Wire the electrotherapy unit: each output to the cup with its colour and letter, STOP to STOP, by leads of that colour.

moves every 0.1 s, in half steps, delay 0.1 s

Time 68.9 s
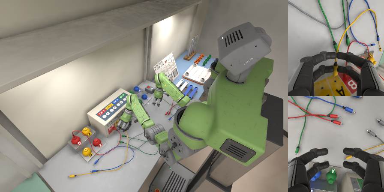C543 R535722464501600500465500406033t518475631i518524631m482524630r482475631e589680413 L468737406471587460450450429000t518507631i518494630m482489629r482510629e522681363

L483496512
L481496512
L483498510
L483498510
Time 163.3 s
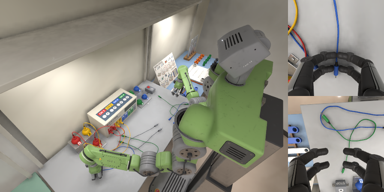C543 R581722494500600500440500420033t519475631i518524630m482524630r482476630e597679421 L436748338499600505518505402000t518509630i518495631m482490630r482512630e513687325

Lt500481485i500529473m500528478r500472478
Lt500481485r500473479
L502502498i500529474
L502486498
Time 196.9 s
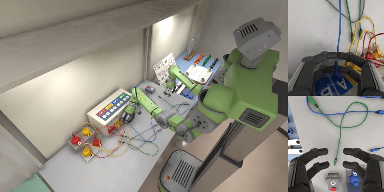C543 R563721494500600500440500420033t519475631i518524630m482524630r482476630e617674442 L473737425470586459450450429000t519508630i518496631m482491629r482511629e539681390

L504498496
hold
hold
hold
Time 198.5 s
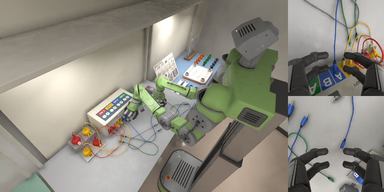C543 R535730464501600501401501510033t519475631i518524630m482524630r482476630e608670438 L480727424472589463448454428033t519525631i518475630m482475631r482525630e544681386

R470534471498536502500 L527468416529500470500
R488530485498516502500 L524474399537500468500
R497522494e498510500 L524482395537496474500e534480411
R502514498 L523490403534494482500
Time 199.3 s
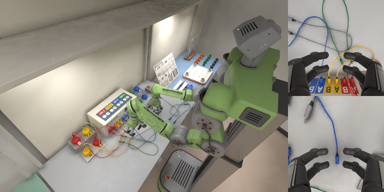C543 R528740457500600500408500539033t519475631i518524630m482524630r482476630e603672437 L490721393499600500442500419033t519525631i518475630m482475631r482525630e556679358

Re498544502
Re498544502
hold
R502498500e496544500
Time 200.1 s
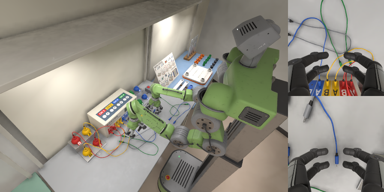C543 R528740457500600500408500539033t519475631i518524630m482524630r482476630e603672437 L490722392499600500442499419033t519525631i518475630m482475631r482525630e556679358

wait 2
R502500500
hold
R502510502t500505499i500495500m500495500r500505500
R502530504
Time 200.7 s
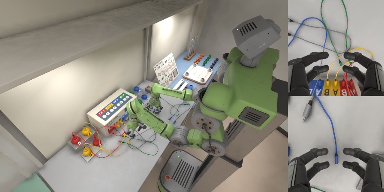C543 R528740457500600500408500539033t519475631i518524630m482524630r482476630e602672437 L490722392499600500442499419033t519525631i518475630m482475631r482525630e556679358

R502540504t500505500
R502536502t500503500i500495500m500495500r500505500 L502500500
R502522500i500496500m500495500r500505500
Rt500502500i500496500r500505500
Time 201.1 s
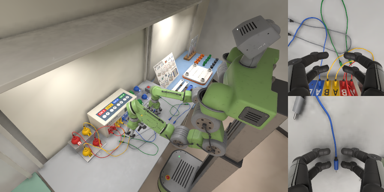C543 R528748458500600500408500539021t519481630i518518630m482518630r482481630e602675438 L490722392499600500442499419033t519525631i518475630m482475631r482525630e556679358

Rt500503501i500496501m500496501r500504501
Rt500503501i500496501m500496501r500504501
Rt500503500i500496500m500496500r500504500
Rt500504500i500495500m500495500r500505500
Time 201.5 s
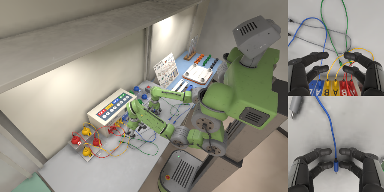C543 R528748458500600500408500539013t519484631i518514631m482513631r482486631e602675438 L490722392499600500442499419033t519525631i518475630m482475631r482525630e556679358

Rt500504500i500495500m500499500r500501500
Rt500504500i500495500
Rt500504500i500495500m500501500r500499500
Rt500504500i500495500
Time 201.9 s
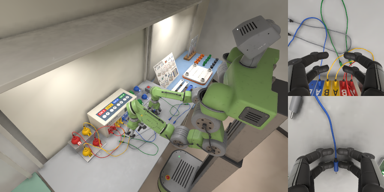C543 R528748458500600500408500539005t519488630i518509630m482512631r482487631e602675438 L490722392499600500442500419033t519525631i518475630m482475631r482525630e556679358

Rt500504500i500495500
Rt500504500i500495500
Rt500504500i500495500
Rt500500499i500499499m500499499r500501499
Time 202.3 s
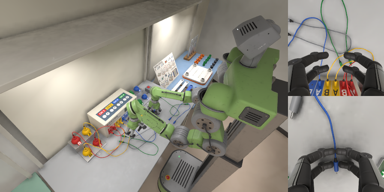C543 R528747458500600500408500539000t519492631i518506631m482513631r482486631e602675438 L490722392499600500442499419033t519525631i518475630m482475631r482525630e556679358

Rt500508494i500487491m500487493r500513493
Rt500515488i500477481m500477484r500523484
Rt500520485i500471475m500472478r500529478
hold
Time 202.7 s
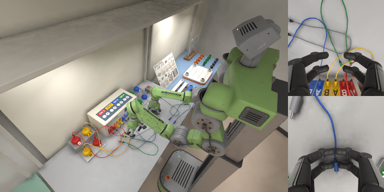C543 R528748458500600500408500539000t519492630i518505630m482510629r482489629e602675438 L490722392499600500442499419033t519525631i518475630m482475631r482525630e556679358

Rr500527480
R504496500m500473480
R502476500
R495446509
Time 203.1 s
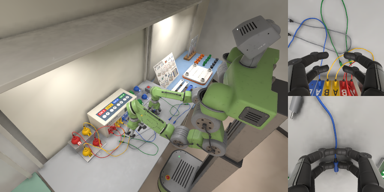C543 R528748458500600500408500539000t519493630i518505630m482510629r482489629e602675438 L490722392499600500442499419033t519525631i518475630m482475631r482525630e556679358

R482416532m500473479
R466406556498504502500r500527479
R454416574493510507500i500471475
R449432580484518518500
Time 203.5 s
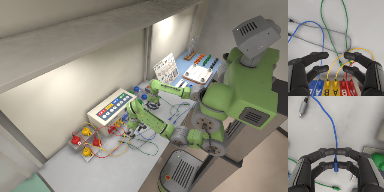C543 R522730466498600499409499541000t519493630i518505630m482510629r482489629e595666443 L490722392499600500442500419033t519525631i518475630m482475631r482525630e556679358

R451444578472530537500
R456450574464540555500
R464454569463544563500t499519485
R467456564465546566500
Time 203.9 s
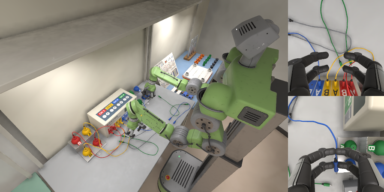C543 R510718482467592481424485563000t519493630i518505630m482510629r482489629e597665452 L490722393500600500442500419033t519525631i518475630m482475631r482525630e556679358

R467460562470546568500
R467462562472548570500
R467462564472548570500
R467462564474548569500
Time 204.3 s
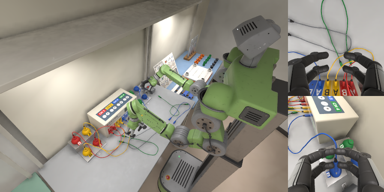C543 R503710495426565481455474586000t519493630i518505630m482510629r482489629e605671453 L490722392499600500442499419033t519525631i518475630m482475631r482525630e556679358

R466462568474548569500
R466466568473546564500
R465472564474540551500r500528479
R466486552476532537500
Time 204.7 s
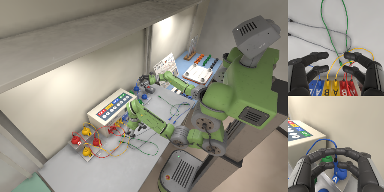C543 R494700510402521502498482598000t519493630i518505630m482510629r482489629e608681453 L490722392499600500442499419033t519525631i518475630m482475631r482525630e556679358

R469512532479524527500
R477534513482518518500
R488542501491510509500
R498536496
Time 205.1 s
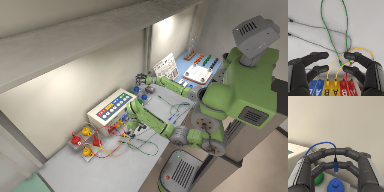C543 R487701519402502518518500598000t519493630i518505630m482510629r482489629e604686455 L490722393499600500442499419033t519525631i518475630m482475631r482525630e556679358

R502524496
R502514498
hold
R502500498498500500500
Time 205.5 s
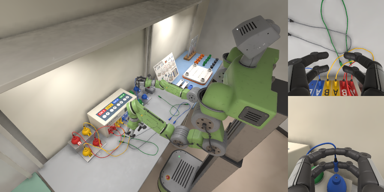C543 R487707519402500520520501598000t519493630i518505630m482510629r482489629e603688455 L490722393499600500442499419033t519525631i518475630m482475631r482525630e556679358

hold
hold
hold
hold
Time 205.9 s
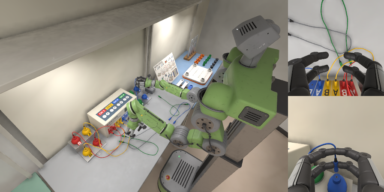C543 R487707519402500520520502598000t519493630i518505630m482510629r482489629e603688455 L490722392499600500442499419033t519525631i518475630m482475631r482525630e556679358

hold
R502498498
hold
hold
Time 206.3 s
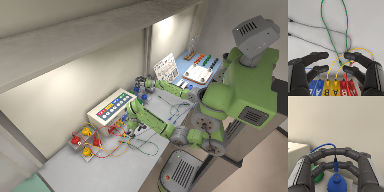C543 R487707519402501520520502598000t519493630i518505630m482510629r482489629e603688455 L490722393499600500442499419033t519525631i518475630m482475631r482525630e556679358

R502498498
hold
R502506498
R502516500500502502500
R502518500
R502516500
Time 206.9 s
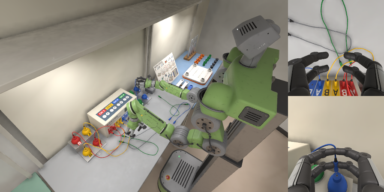C543 R487710519402500520520502598000t519493630i518505630m482510629r482489629e603690455 L490722392499600500442499419033t519525631i518475630m482475631r482525630e556679358

R502510498
hold
hold
hold
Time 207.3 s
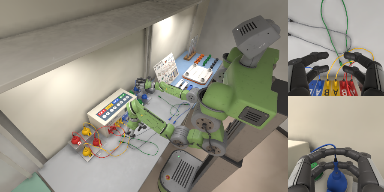C543 R487711519402499520520502598000t519493630i518505630m482510629r482489629e602690455 L490722392499600500442499419033t519525631i518475630m482475631r482525630e556679358

R502518498
R502534498
R502536498
R504536498
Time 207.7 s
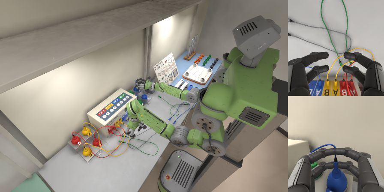C543 R487713519402499520520502598000t519493630i518505630m482510629r482489629e602691456 L490722392499600500442499419033t519525631i518475630m482475631r482525630e556679358

R504532498
hold
hold
R504512498
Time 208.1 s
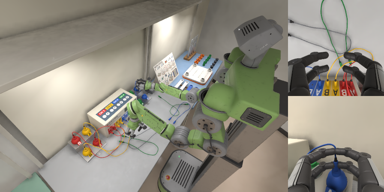C543 R487714519402498520520501598000t519493630i518505630m482510629r482489629e601691457 L490722392499600500442500419033t519525631i518475630m482475631r482525630e556679358

R504496498
R502494498i500471474
hold
R504494498
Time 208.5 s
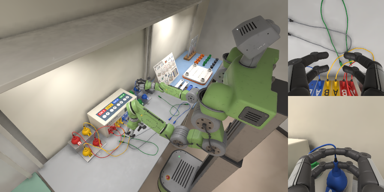C543 R487714519402500520520502598000t519493630i518505630m482510629r482489629e602691455 L490722393500600500442499419033t519525631i518475630m482475631r482525630e556679358

hold
Rt500519485i500472476m500473480r500527480
R502498498t500510496i500482490m500482493r500518493
R502500498t500485512i500512511m500509512r500491512
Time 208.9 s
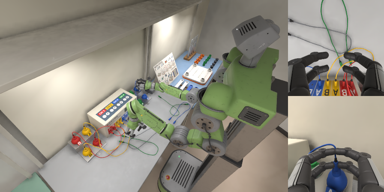C543 R487713519402500520520502598000t519493630i518505631m482510629r482489629e602691455 L490722393499600500442499419033t519525631i518475630m482475631r482525630e556679358

Rt500466515i500534514m500533517r500469516
Rt499460513i500545513m500537514r500466513
R498500500t500471506i500536507m500532507r500468507
R502500498t500486501i500517502m500514501r500485502
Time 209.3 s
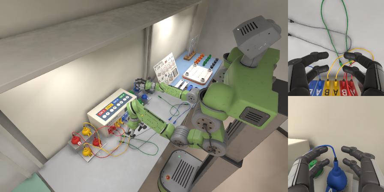C543 R487713519402500520520502598048t519465645i518529645m482533645r482467645e602691456 L490722392499600500442499419033t519525631i518475630m482475631r482525630e556679358

R510498497m500504500r500495501
R515496494t500500499
R523496493t500501500m500499500
R529498493
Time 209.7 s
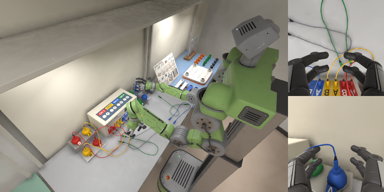C543 R488713518402500520520502598078t519452646i518547647m482547647r482453647e603691455 L490722393499600500442499419033t519525631i518475630m482475631r482525630e556679358

R533496492
R535490492500500500500t500501500
R541484491500500496500
R545478493499500494500
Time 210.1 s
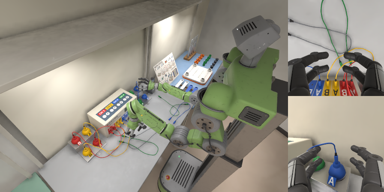C543 R496712517402501521521502598077t519454646i518547647m482546647r482453647e611692449 L490722393499600500442499419033t519525631i518475630m482475631r482525630e556679358

R550474494499500490500
R554474500496500484500
R557476505495500478500
R558478511495500472500
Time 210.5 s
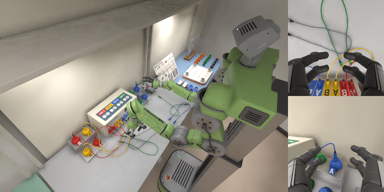C543 R507708516403511521521502598076t519454646i518547647m482546647r482453647e618688444 L490722392499600500442499419033t519525631i518475630m482475631r482525630e556679358

R558482517492500469500
R559488519492500467500
R558492517492500467500
R556496514494500468500
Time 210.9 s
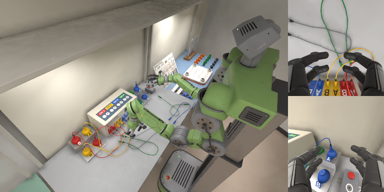C543 R518705520407531520522502598076t519454646i518547647m482546647r482453647e620682443 L490722392499600500442499419033t519525631i518475630m482475631r482525630e556679358

R550498510495500472500
R543500505495500474500
R532500500496498480500
R522500499496498486500e499496506
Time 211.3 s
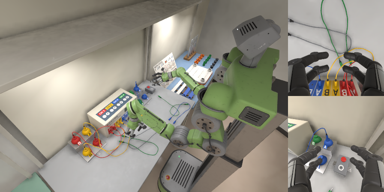C543 R530705522417552518522501598076t519454646i518547647m482546647r482453647e621675444 L490722393499600500442499419033t519525631i518475630m482475631r482525630e556679358

R512500499497500492500e498502504
Re498502502
hold
hold
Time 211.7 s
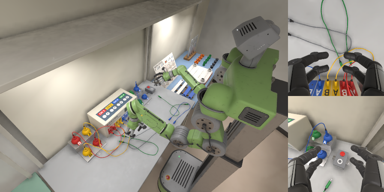C543 R532706522419556517522502598076t519454646i518547647m482546647r482453647e621676444 L490722393499600500442499419033t519525631i518475630m482475631r482525630e556679358

hold
R483494494t500502500i500497500m500497500r500503500
R462490488502500502500t500507493i500492492m500492492r500508492
R448486484506494515500t500511488i500488487m500488487r500512487
R437486479508490533500t500512485i500488485m500488485r500512485
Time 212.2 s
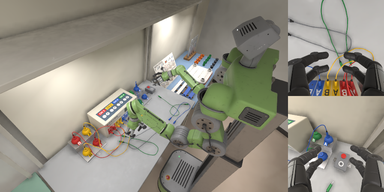C543 R527704521418555517521501598066t519459643i518541643m482541643r482459643e619676445 L490722393499600500442499419033t519525631i518475630m482475631r482525630e556679358

R427484476512490549500t500511490i500489490m500489490r500511490
R423482477515494557500i500490495m500490495r500510495
R423488483514500555500i500497499m500497499r500503499
R428496490509506545500t500502500i500496500m500496500r500504500
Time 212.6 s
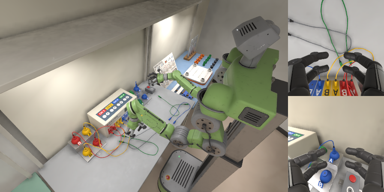C543 R510700516404522515515499599040t519471631i518527631m482527631r482473631e617685446 L490722393499600500442499419033t519525631i518475630m482475631r482525630e556679358

R439512499504508532500t500503500i500498500m500498500
R450526506500506520500t500496503i500495498m500495498r500505498
R462526506501504512500t500506497i500485494m500485494r500515494
R476520505t500503498i500497499m500497499r500503499
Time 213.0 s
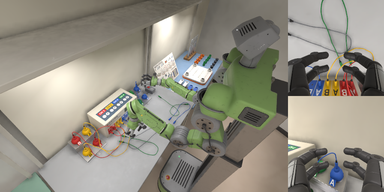C543 R497703517402501519519500598036t519472632i518524630m482524630r482476630e611691449 L490722393499600500442499419033t519525631i518475630m482475631r482525630e556679358

R486514502t500509496i500493498m500493498r500507498
R494508501t500500501i500508503m500508503r500492503
R498502498
R498502498
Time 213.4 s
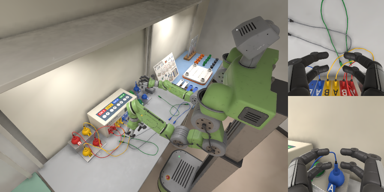C543 R494706517402500520520499598023t519478629i518518628m482518628r482482628e609692451 L490722393499600500442499419033t519525631i518475630m482475631r482525630e556679358

R486512502r500497501
R474522505
R472526505
R476524505
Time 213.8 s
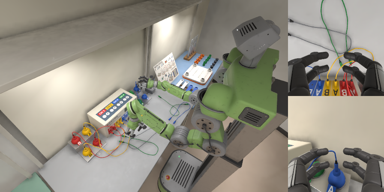C543 R491709518402500520520499598033t519476631i518524630m482524630r482476630e606692453 L490722392499600500442499419033t519525631i518475630m482475631r482525630e556679358

R484516502
R492508501
hold
R500500498
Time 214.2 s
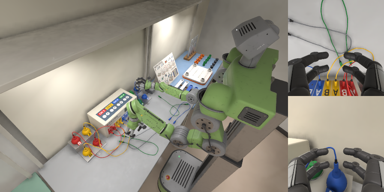C543 R487713519402500520520499598033t519476631i518524630m482524630r482476630e602692455 L490722393499600500442499419033t519525631i518475630m482475631r482525630e556679358

hold
hold
Rt500505499i500498500m500498500r500503500
Rt500507499i500495500m500495500r500505500
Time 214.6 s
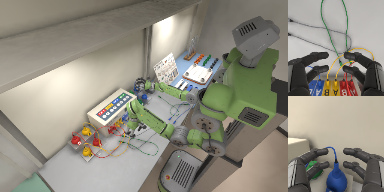C543 R486713519402500520520499598033t519476631i518524630m482524630r482476630e602692455 L490722393499600500442499419033t519525631i518475630m482475631r482525630e556679358

Rt500506500
Ri500495500m500495500r500505500
Ri500495500m500495500r500505500
Rt500501500i500495500m500495500r500505500
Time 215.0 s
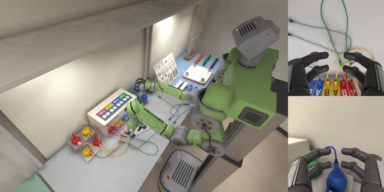C543 R486713519402500520520499598020t519482631i518519630m482519630r482482630e602692455 L490722392499600500442499419033t519525631i518475630m482475631r482525630e556679358

Rt500502500i500495500m500495500r500505500
Rt500503500i500495500m500495500r500505500
Rt500503500i500495500m500495500r500505500
Rt500504500i500495500m500495500r500505500
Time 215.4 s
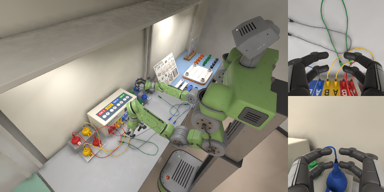C543 R486713519402500520520499598013t519484631i518514630m482514630r482487631e602692455 L490722393499600500442499419033t519525631i518475630m482475631r482525630e556679358

Rt500504500i500495500m500501500r500501500
Rt500504500i500495501m500501500r500499500
Rt500504499i500495500
Rt500504500i500495500
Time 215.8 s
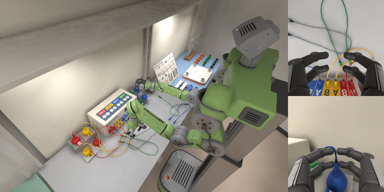C543 R486713519402500520520499598003t519489631i518508631m482514631r482487631e602692455 L490722393499600500442499419033t519525631i518475630m482475631r482525630e556679358

Rt500504500i500494500
Rt500504500
Rt500505499i500494499
Rt500505496i500492495m500493497r500507497
